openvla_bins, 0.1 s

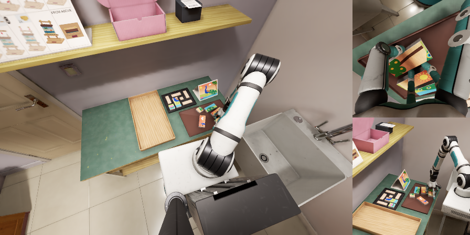R 388 16 1044, 0 50 87, -54 -73 42, 55, tips 0 -36 147, 113 -37 129, 20 28 148, -21 29 147, -112 -37 130. Base. Camera 939, 0 -50 -87

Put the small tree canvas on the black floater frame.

128 128 127 128 128 128 64 128 128 128 127 128 128 129 129 127 128 128 128 129 128 129 128 128 128
